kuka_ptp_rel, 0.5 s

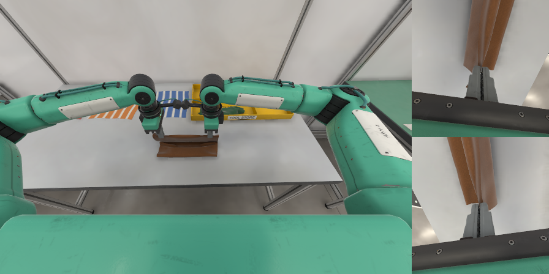R joints 84 23 -85 110 86 -94 -4, 489 -17 913, 0 0 -100, 100 1 0, 2. L joints 85 48 -85 121 87 -92 -15, 486 185 916, 1 0 -100, -100 -3 -1, 2. Torso joints 573. Base. Head 0 52. Camera 131 1 1356, 61 0 -79, 0 -100 0

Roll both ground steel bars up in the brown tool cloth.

R: PTP_REL {A1 -2.22, A2 0.36, A3 -1.24, A4 9.36, A5 -2.05, A6 0.24, A7 8.92}
R: GRIP(1.6)
L: PTP_REL {A1 -2.74, A2 2.63, A3 -0.77, A4 10.07, A5 -2.65, A6 0.82, A7 7.38}
L: GRIP(1.6)
